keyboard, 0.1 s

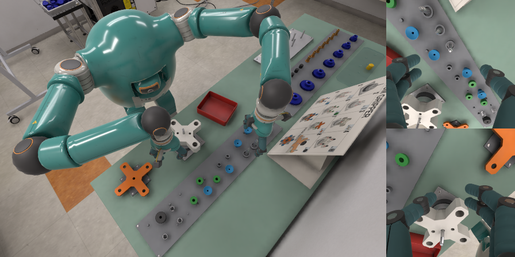R -112 633 256, -1 100 1, -99 -1 15, 42, tips 0 -30 145, 12 29 146, -12 29 147. L 174 603 298, 0 100 0, 12 0 -99, 89, tips 0 54 145, 12 -52 147, -12 -53 146. Base. Camera 756, -4 87 50, 100 5 0

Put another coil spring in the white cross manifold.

R> f5 s16 e4
